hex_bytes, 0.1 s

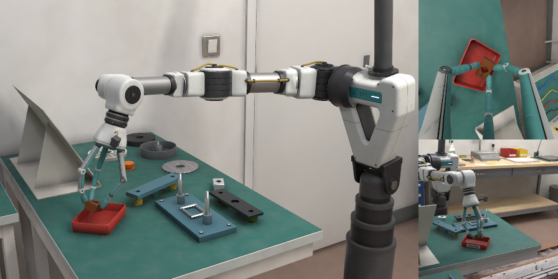R -303 542 1222, -30 92 -25, -94 -23 26, 30, tips 0 -29 202, 15 10 200, -14 10 201. Camera 607, 0 30 95, 100 1 0

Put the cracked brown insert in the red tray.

7EF7E7845800800800EAA800800800800800800800800800
